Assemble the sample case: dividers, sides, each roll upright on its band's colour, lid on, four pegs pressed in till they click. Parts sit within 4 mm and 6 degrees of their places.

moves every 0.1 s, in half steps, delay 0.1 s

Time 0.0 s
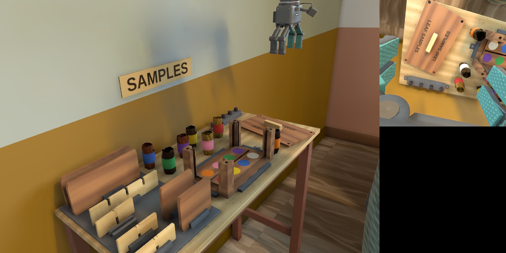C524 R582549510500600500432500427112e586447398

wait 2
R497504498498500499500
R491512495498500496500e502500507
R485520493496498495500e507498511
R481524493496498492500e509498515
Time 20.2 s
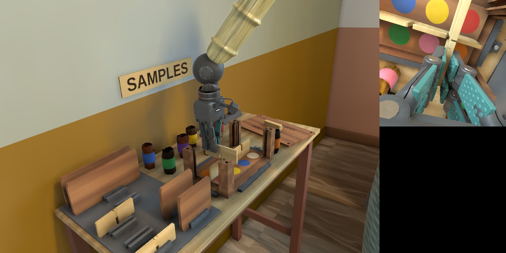C524 R512605450500600500435500424005e588456433

R498526499
R500526500
R500526500
R500522500
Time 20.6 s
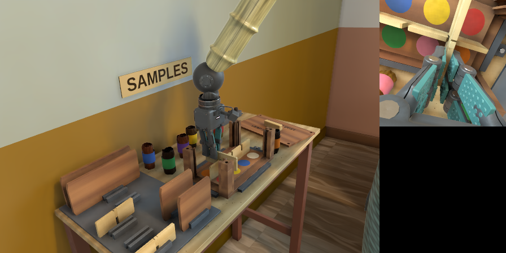C524 R512611450500600500435500424005e584459434

R501522498
R498520499
R498512499
hold
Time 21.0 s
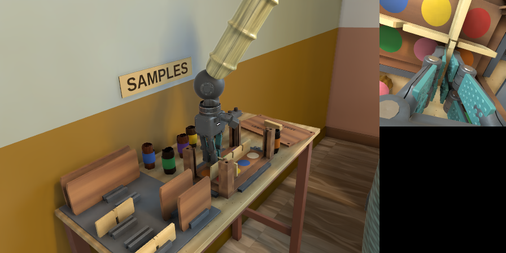C524 R512616450500600500435500424005e581461435

hold
R500500500
hold
R500500500500500500540
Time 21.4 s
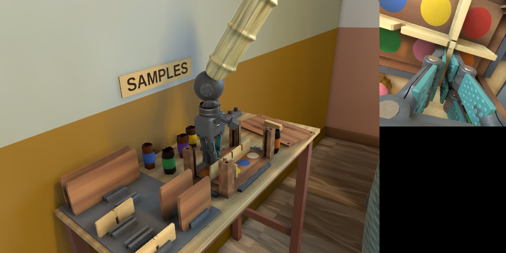C524 R512617450500600500435500424005e581461435

R500500500500500500540
R500500500500500500540
R500500500500500500532
hold
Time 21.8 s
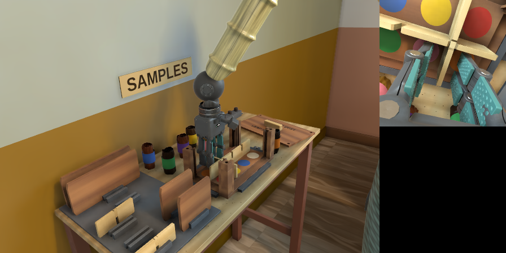C524 R512617451500600500435500424051e581461435

hold
R500496500
R501478498
R500454497e532480497
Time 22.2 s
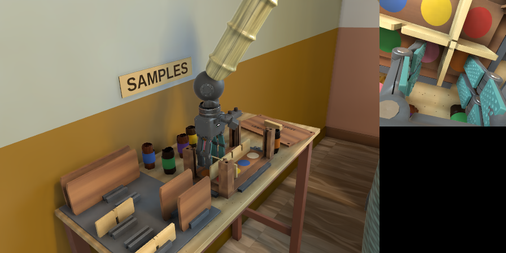C524 R512616451500600500435500424056e582461435

R498432499
R500418500
R500404500
R496396495
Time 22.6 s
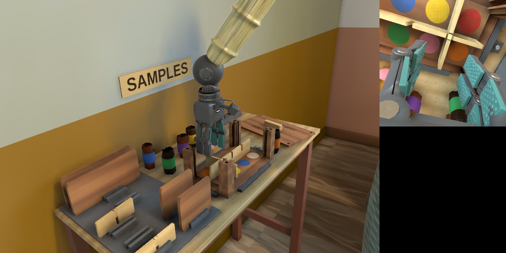C524 R512601450500600500435500424056e593453432

R485404486
R473422476500496500500
R463452469500484500500e506496495
R459476465500470500500
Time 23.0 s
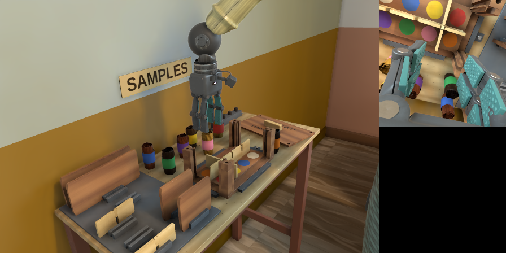C524 R509583448500600500436500423056e600449428

R456496466500464500500
R455508463500462500500
R455514460500462500500
R457516461500464500500
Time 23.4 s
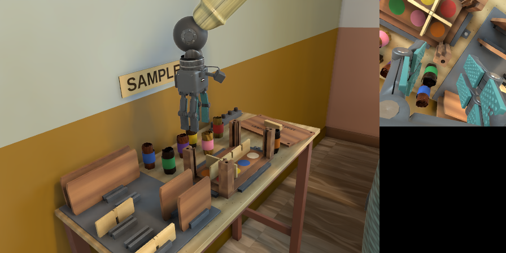C524 R500581440500600500457500410056e596451430

R457518464500464500500
R460520464500464500500
R457518464499464502500
R458518463499462502500
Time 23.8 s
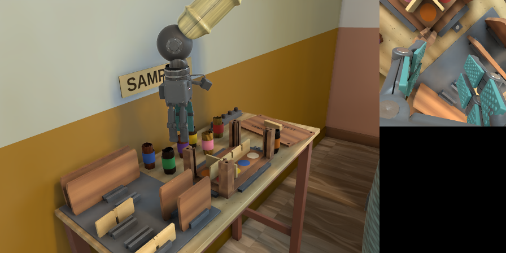C524 R491585432501600500483500402056e588456432

R460518464500462500500e465530519
R457518464500464500500e462530516
R457518464499464502500
R458518463499464502500
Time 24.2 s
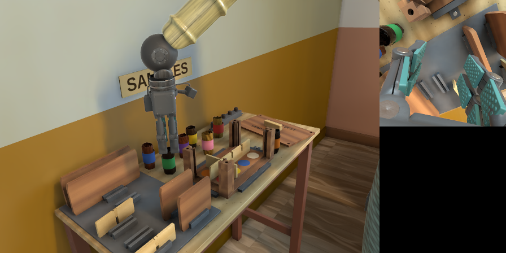C524 R482588424501600500511500401056e580462435

R460518464500464500500
R458518463500464500500
R457518464502464501500
R457518464499464502500
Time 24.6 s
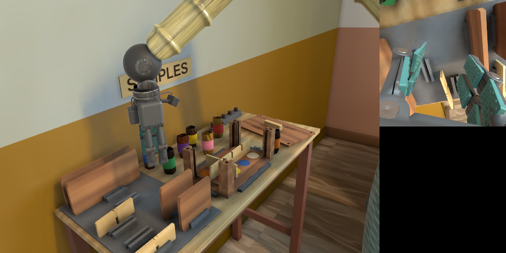C524 R472593415501600500540500408056e569470436

R458518463499462502500
R460520464500462500500
R460520464502464501500
R458520463500464500500e462540503
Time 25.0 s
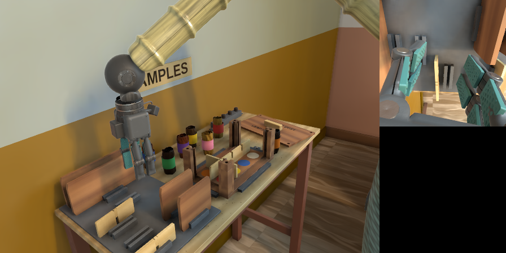C524 R463597408500600500564500423056e560477436

R459522465499466502500
R459526468499472502500
R466530469502482501500
R474530475
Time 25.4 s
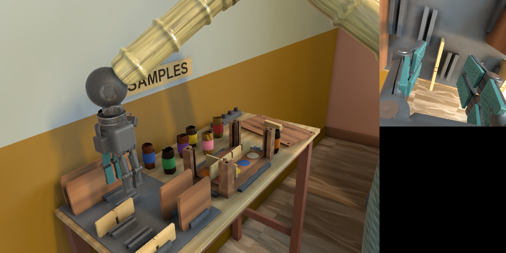C524 R455601401500600500579500438056e554484436

R485520486
hold
hold
hold
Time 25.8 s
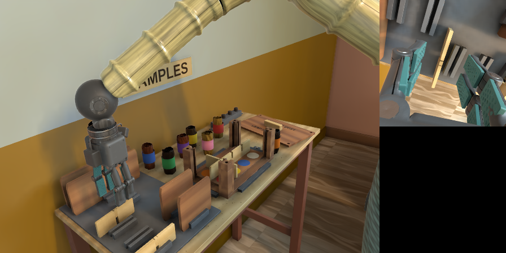C524 R451606398500600501581500441056e550488433

R488508483500500500474
R476518466
R469536456
R469550458
